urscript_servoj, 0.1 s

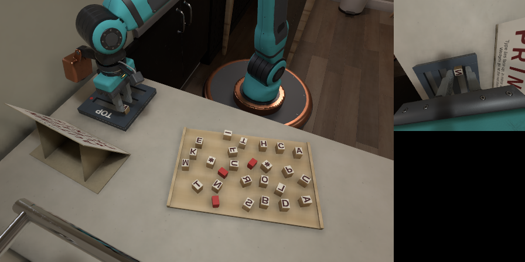R joints 42 11 99 0 70 63, 578 -462 846, 0 0 -100, 97 -26 0, 30. Camera 1045 -190 1363, -61 -8 -79, -15 99 2
servoj([0.7289, 0.1944, 1.7202, -0.0002, 1.2251, 1.1042])
rq_move(186)

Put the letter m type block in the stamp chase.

servoj([0.6411, 0.1850, 1.7128, -0.0003, 1.2434, 1.0960])
